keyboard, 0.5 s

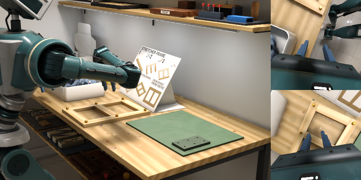R -123 526 1854, 14 91 39, 94 0 -34, 34. L -447 556 1936, 29 91 -31, -73 0 -69, 50. Base. Camera 1445, 0 28 96, 100 -1 0

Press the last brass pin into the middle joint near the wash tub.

R> d82 r28 s63 e11 z23
